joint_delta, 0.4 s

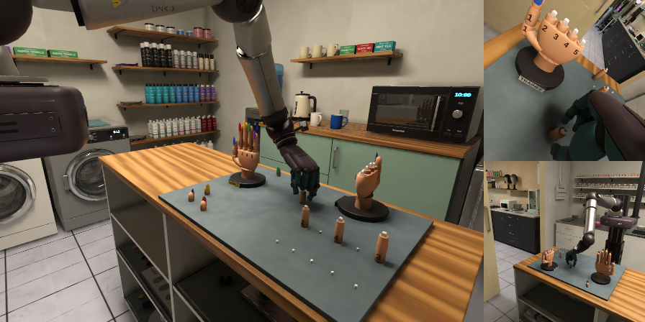R joints 12 81 31 62 103 -72 -43, 640 -69 45, 0 0 -100, -6 -100 0, 20, tips 15 23 125, 15 70 125, 6 44 74, -10 40 66, -21 39 59. Torso joints 880. Base. Camera 92 -463 333, 61 74 -29, 77 -64 0

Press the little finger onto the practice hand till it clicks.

R499503499498499501502490t500508500i500493500m500500500r500500500l500500500
